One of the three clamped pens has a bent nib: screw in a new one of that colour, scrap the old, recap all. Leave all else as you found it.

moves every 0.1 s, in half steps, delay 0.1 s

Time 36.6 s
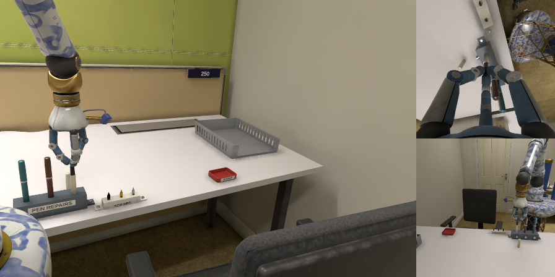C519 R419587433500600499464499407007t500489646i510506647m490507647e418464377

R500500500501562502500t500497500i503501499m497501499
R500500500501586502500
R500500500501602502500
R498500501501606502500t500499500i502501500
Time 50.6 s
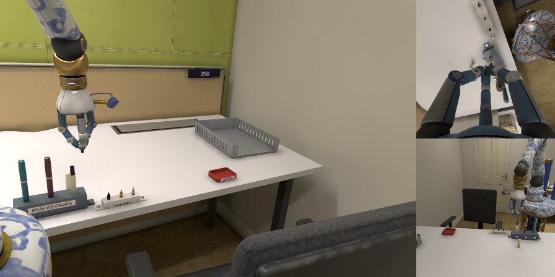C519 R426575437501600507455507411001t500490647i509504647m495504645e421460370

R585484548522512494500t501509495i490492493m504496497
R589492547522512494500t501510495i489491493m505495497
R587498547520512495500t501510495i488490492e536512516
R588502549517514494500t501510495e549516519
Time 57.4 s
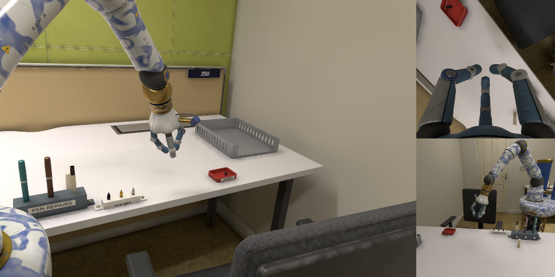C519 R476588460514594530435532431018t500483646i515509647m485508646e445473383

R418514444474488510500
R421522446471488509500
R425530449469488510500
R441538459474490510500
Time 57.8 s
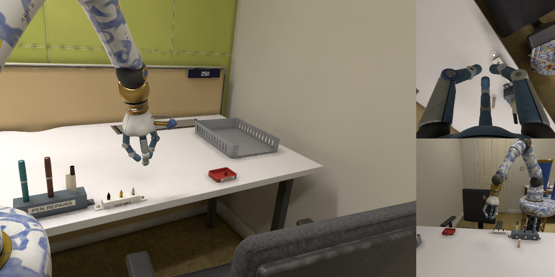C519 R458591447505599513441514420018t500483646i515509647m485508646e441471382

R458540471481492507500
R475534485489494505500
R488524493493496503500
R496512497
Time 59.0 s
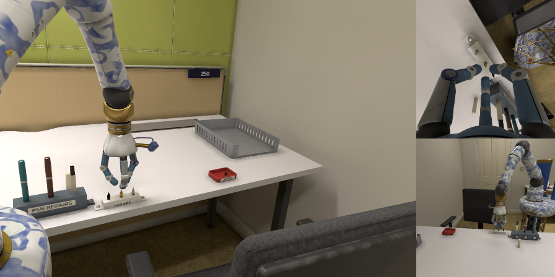C519 R448606441500600500446500416018t500483646i515509647m485508646e441478391

R500526500
R500518500
R500508500
hold
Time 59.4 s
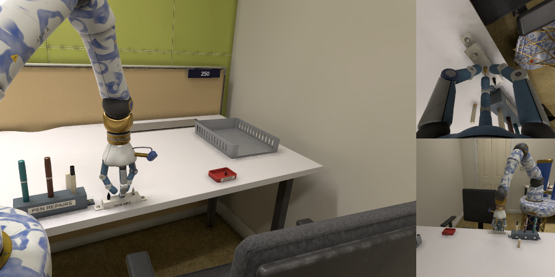C519 R448612441500600500446500416018t500483646i515509647m485508646e442482394

hold
Rt500504500i496497500m504498500
hold
Rt500504500i496497500
Rt500504500i495498500m504498500
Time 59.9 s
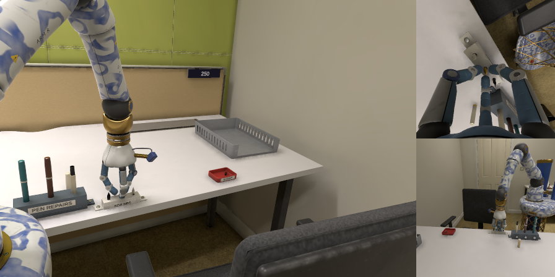C519 R448612441500600500446500416011t500486646i512506647m488507646e442482394

Rt500504500i495498500m504498500
Rt500504500i495498499m504498500
Rt500500499i498499499m501500499
Rt500503498i494496496m505497497
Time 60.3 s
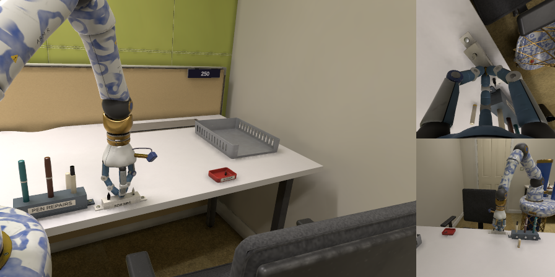C519 R448612441500600500446500416005t500489647i509505647m490505647e442482394

Rt500506496i490494494m509495494
Rt500508496i489494493m511494493
Rm510495494
hold
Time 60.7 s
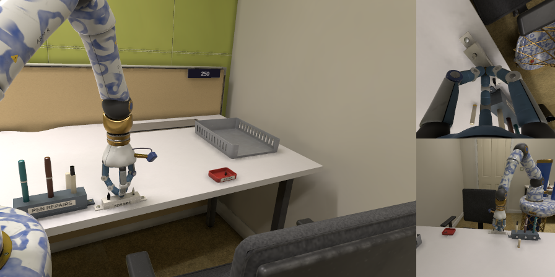C519 R448612441500600500446500416003t500490645i508504646m491504646e442482394

hold
R500494500
R500486500
R499480498e492488493
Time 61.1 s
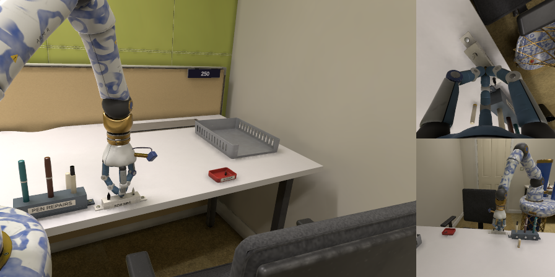C519 R448611441500600500446500416003t500490645i507504646m491504646e442481393

R500474500e490484489
R500466500
R502462499
R502468499
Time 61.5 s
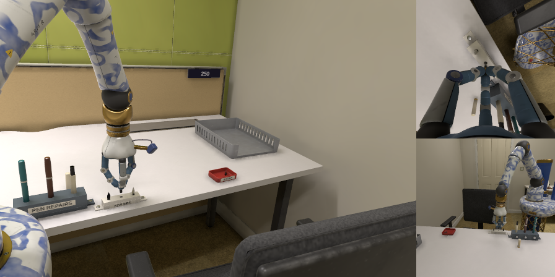C519 R448604441500600500446500416003t500490645i507504646m491504646e440477390

R500478500
hold
hold
hold
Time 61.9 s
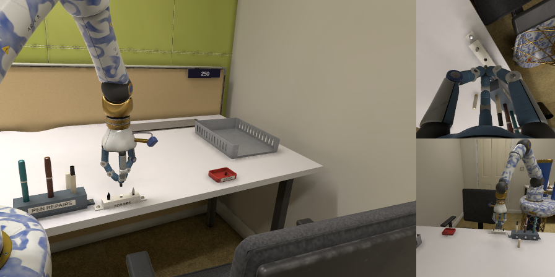C519 R448601441500600500446500416003t500490645i507504646m491504646e440475388

R497488499
R492476497
R480460494498500501500
R463446491
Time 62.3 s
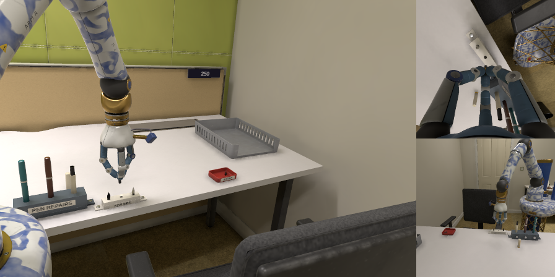C519 R447598440500600500446500416003t500490645i507504646m491504646e439474387

R444434485499500503500
R429430481
R419432479499500503500
R416442478497500504500
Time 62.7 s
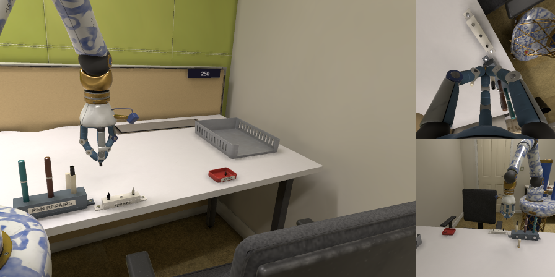C519 R431582436499600500446499416003t500490645i507504646m491504646e431464375

R422462480497500504500
R435486484499500503500
R463508491499500503500
R488518497
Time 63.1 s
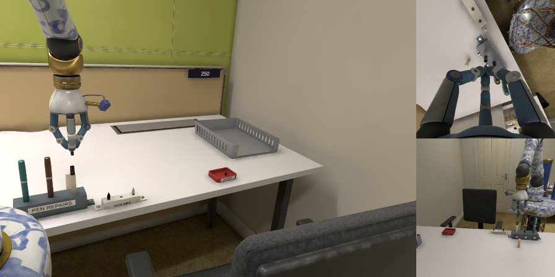C519 R418577433498600499446498416003t500490645i507504646m491504646e426461371

R499514498
hold
R500500500
hold
hold
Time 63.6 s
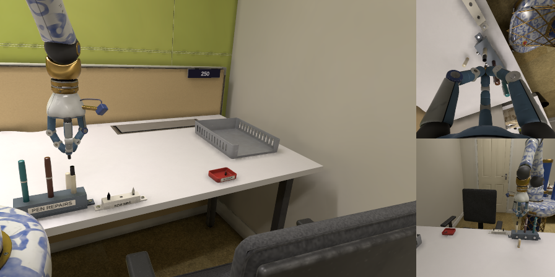C519 R418579433497600499445497416003t500490645i507504646m491504646e426462372

hold
R502502499
R503506501
R504508503
R504508503
R503508501
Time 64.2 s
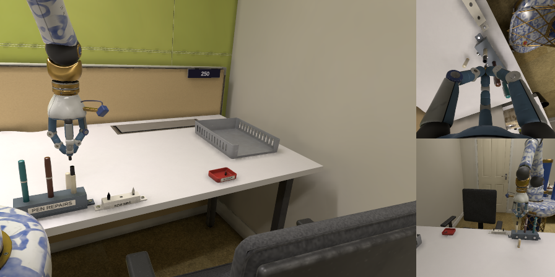C519 R418581433497600499445497416003t500490645i507504646m491504646e426462374

R503510501
R503510501
R501510502
R500510500
